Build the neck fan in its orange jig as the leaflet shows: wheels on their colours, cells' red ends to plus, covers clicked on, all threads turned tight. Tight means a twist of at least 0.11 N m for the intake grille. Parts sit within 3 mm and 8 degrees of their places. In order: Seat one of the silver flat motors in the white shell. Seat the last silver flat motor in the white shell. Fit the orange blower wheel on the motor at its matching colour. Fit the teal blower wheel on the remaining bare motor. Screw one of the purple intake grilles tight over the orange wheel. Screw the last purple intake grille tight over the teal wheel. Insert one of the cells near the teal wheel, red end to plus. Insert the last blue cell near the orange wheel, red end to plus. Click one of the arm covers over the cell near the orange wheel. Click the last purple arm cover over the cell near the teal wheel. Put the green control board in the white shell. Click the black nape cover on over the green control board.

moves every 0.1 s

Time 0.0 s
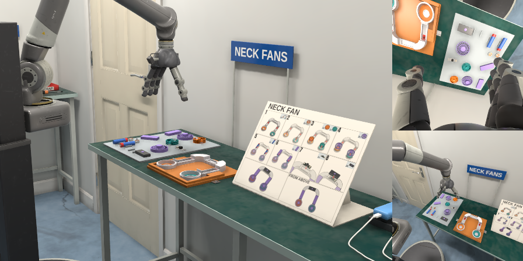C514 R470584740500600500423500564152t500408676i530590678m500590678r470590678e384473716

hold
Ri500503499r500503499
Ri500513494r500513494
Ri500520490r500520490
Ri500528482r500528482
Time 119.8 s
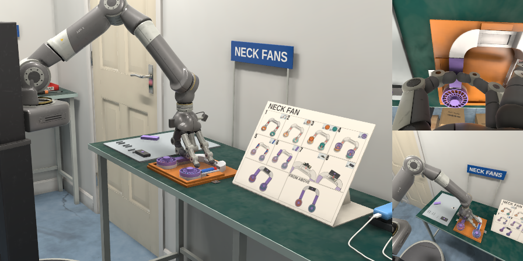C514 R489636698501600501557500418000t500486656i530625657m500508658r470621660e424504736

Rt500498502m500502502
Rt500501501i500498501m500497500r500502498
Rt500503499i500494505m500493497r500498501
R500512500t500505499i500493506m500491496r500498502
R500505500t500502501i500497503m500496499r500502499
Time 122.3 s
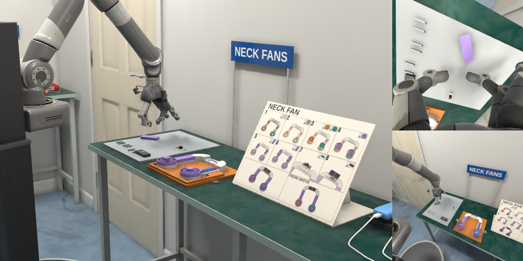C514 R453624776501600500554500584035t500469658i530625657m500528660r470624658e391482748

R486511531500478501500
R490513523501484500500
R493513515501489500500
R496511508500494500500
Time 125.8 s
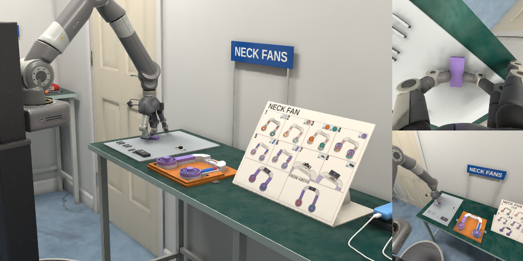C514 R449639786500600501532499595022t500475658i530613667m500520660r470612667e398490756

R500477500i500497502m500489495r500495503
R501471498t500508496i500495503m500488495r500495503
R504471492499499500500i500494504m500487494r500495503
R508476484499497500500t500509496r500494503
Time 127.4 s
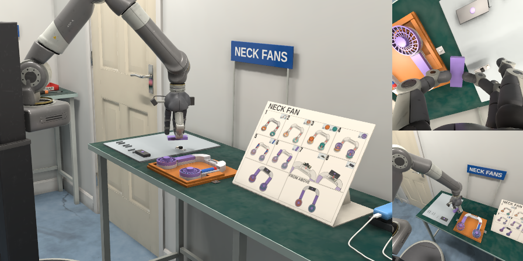C514 R481623724500600500484500599022t500475658i530596676m500520660r470596676e410487720

R527500448500488499500
R527500448499488500500
R527500447499488500500
R527500447500488499500
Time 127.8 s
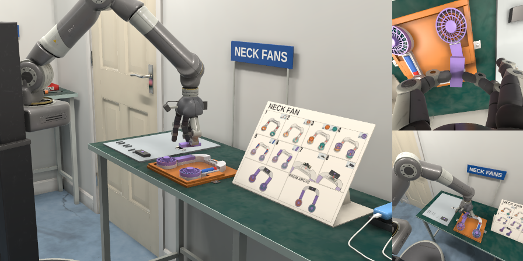C514 R495623697499600500463500593022t500475658i530596676m500520660r470596676e417494708

R526500449500489499500
R525502452500489499500
R522504460500491499500
R517506467499493499500
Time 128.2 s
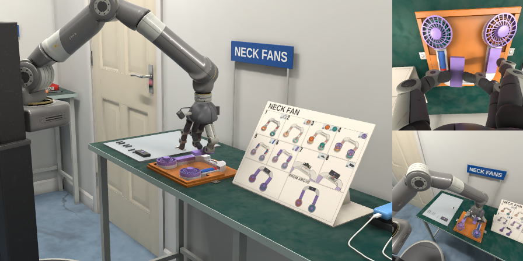C514 R505624678500600500450500586022t500475658i530596676m500520660r470596676e424503696

R512507476499494499500
R508507484500496500500
R505506491500498500500
R502504496
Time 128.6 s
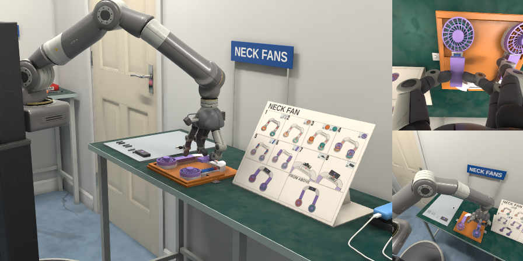C514 R510627668500600500443499582022t500475658i530596676m500520660r470596676e427509691

hold
R500500501
hold
hold
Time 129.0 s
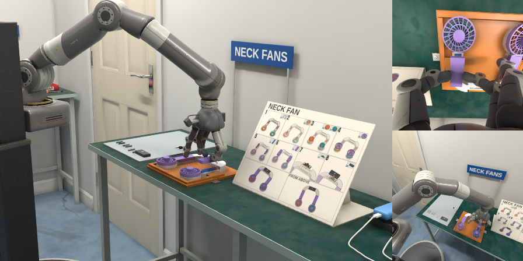C514 R510628668500600500443500582022t500475658i530596676m500520660r470596676e427509691

R500504501502499497500
R500509501504499495500
R499511500504500495500
R499510500503500496500
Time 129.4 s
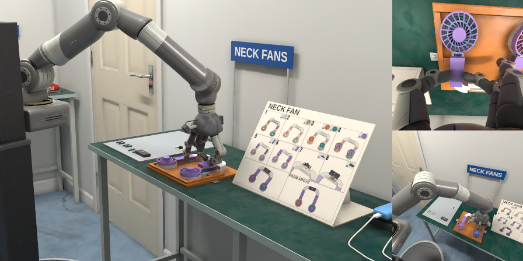C514 R510632668506600505442500582022t500475658i530596676m500520660r470596676e426509688

R499507500502500497500
R499505500
R499503500
R499501499
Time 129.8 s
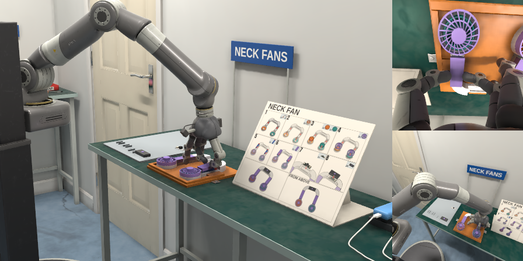C514 R510634668508599506442500582022t500475658i530596676m500520660r470596676e426509686

R499501499499500501500
R499501499499500502500
R500502501498500503500
R500503501497500504500
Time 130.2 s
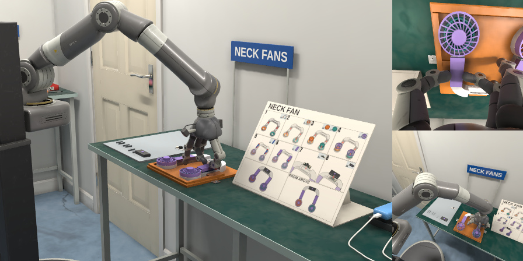C514 R509634668504600504442499582022t500475658i530596676m500520660r470596676e427510687

R501503501497500504500
R501504500497500504500
R501503501
R500503501
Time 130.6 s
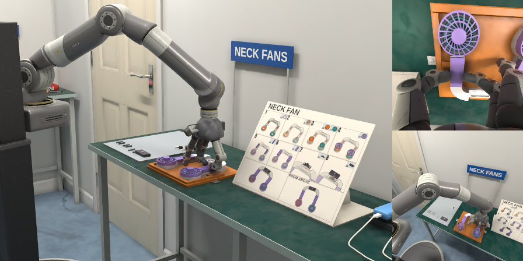C514 R510636668500600501442500582022t500475658i530596676m500520660r470596676e430513690

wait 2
Rt500507496i500499500m500489495r500499500
Rt500503499m500496499
Rt500499500i500501500m500501500r500501500
Rt500498500i500501500m500502500r500501500
Rt500496500m500504500
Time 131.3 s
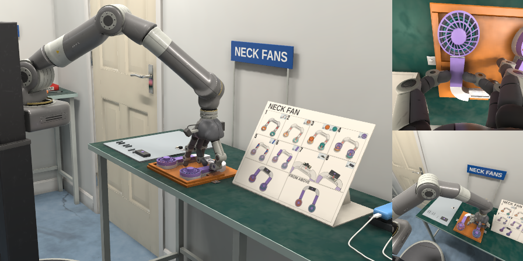C514 R510636668500600501442500582023t500474658i530596676m500520660r470596676e430513690

Rt500497500m500503500
Ri500502499m500503500r500502499
Rt500501500i500515492r500515492
Ri500517490r500520488
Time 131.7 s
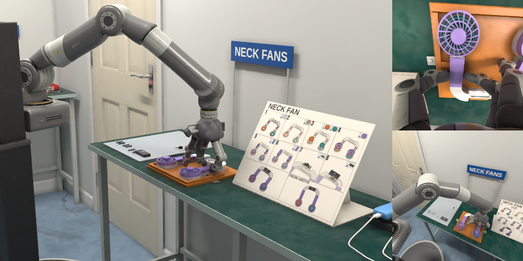C514 R510636668500600501442500582029t500472658i530599675m500524660r470599675e430513690

R500498500t500502500i500516490r500520487
R500496500i500513490r500514490
R500496500i500512490r500510492
R500496500499500500500t500504500i500510492m500495500r500507494
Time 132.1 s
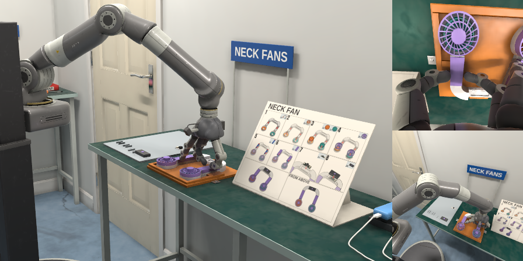C514 R510635668500600501442500582028t500473658i530618662m500524660r470621660e429513690

R499497500t500505500
Rm500495500
Rt500504500m500495500
Rt500503500m500495500
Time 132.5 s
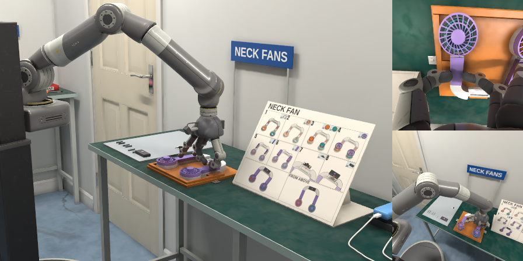C514 R509634668500600500442500582018t500478658i530624657m500519660r470622660e429512690

R500501500t500503500m500495500
R500503500t500504500m500495500
R500505500t500504500m500495500
R500506501t500505499m500495499
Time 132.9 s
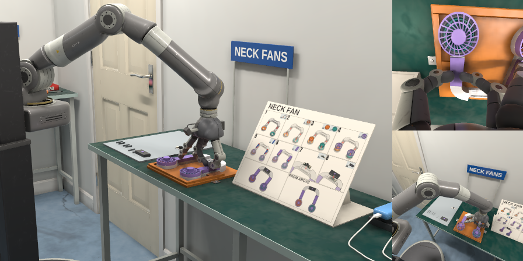C514 R510635668500600500442501582008t500481658i530624657m500513660r470622660e429512690

R499509501m500495500e503504503
R499512501t500504500m500495500
R499512501t500503501
R499513501
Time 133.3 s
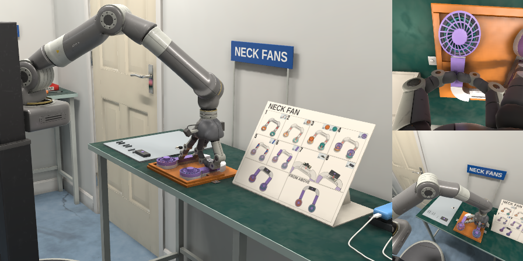C514 R510636668501600499442501582000t500485657i530624657m500508658r470622660e430513691

R498514502t500503502
hold
hold
R498508502t500493502m500512502r500504496
R498499503t500494502m500511502
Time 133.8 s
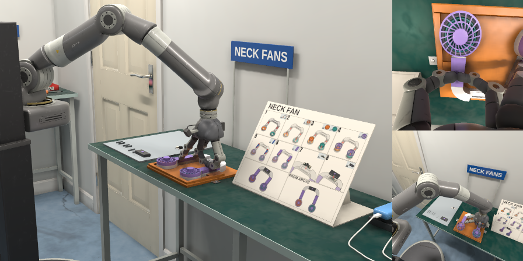C514 R510636668501600499442502582000t500486657i530624657m500508658r470622660e430513691

R498486503t500489502m500517502
R498474502501501500500r500504496
R496470508500505500500t500496500m500503500r500503497
R494475518500509501500t500500499m500497500
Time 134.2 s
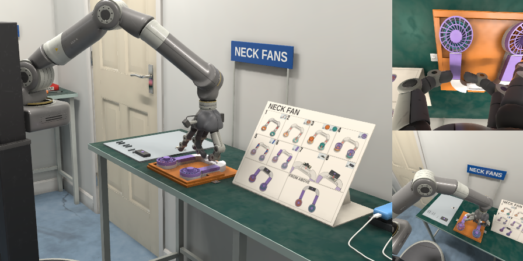C514 R509629669501600500444501583022t500478658i530624657m500523660r470622660e427507693

R490485532500516501500
R485495544500523500500t500501500
R483499552500527500500
R481499557500530500500r500503497
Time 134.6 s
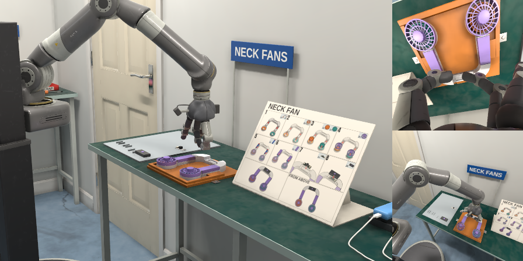C514 R503623688501600500475500597018t500478658i530624657m500519660r470621660e422499705

R481500558500531501500
R480500558501531501500
R480500558501531500500r500503497
R481500558500530500500
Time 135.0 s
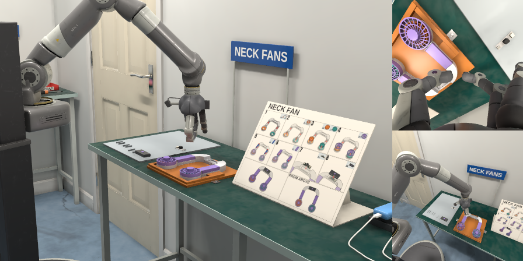C514 R494623714501600500522500597018t500478658i530624657m500519660r470620661e416493721

R481501557500529501500r500503497
R483503553500528501500r500503497e488497536
R484508545500525500500r500503497e491501532
R487512538501520500500r500503497e495504526
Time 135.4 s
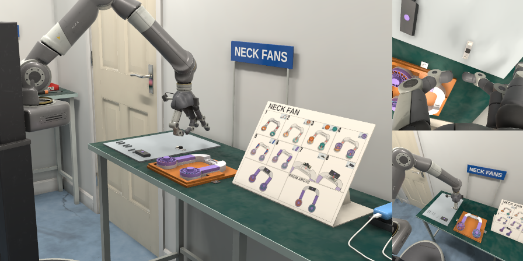C514 R487625737501600499561500579018t500478658i530624657m500519660r470618663e411491736

R491514528501514500500r500503497e499506519
R494514519500510500500
R497511510500506500500r500505496
R499508504
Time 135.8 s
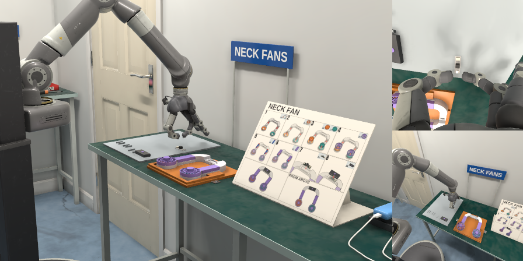C514 R484631746500600499574500568018t500478658i530624657m500519660r470616665e411494743

hold
Rr500505496
Rr500505496
hold
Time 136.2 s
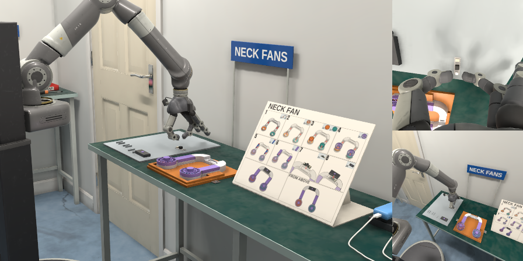C514 R484632747500600500574500568018t500478658i530624657m500519660r470622660e412495743

R500501500
R500505500
R500510500
R501513500500499500500
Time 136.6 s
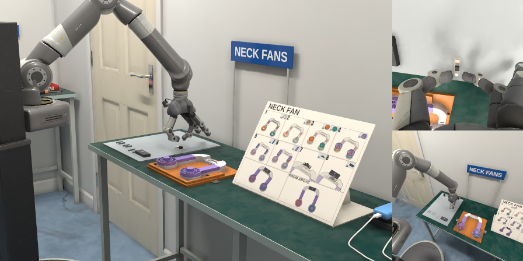C514 R484634747500600500573500568018t500478658i530624657m500519660r470625657e413496744

R500514499
R500512499
R500508500
R500505500
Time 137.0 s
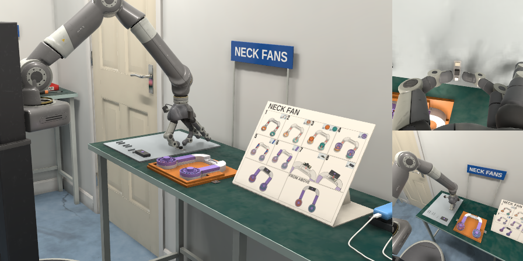C514 R484639746500600500573500568018t500478658i530624657m500519660r470625657e415498744

R500503500
hold
hold
Rt500504500m500496500
Rt500505500m500495500
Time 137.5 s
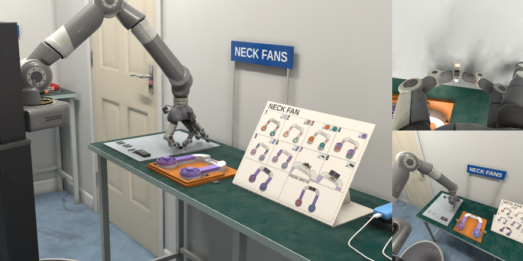C514 R484640746500600500573500568017t500479658i530624657m500519660r470625657e416499744

Rm500495500
Rt500504500m500495500
Rt500504500m500495500
Rm500495500
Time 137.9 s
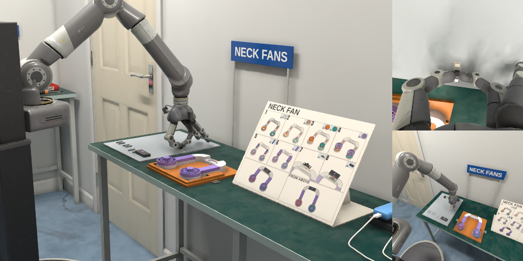C514 R484640746500600500573500568006t500484658i530624657m500512660r470625657e416499744

Rt500501500m500498500
Rt500501498i500499501m500496497r500498501
Rt500502498i500495504m500495497r500495504
Rt500504498i500493506m500494497r500493506
